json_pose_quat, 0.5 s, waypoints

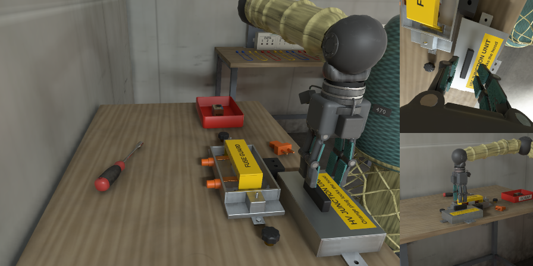R 705 217 110, 0 0 -100, -95 32 0, 44. Base. Camera 1116 522 409, -40 -80 -44, -90 44 2
{"arm": {"position": [0.705, 0.217, 0.110], "rotation": [0.000, -0.582, 0.813, 0.002], "gripper": 0.044}, "base": [0.000, 0.000, 0.000]}

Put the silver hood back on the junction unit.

{"arm": {"position": [0.707, 0.216, 0.070], "rotation": [0.002, -0.579, 0.815, 0.002], "gripper": 0.030}}
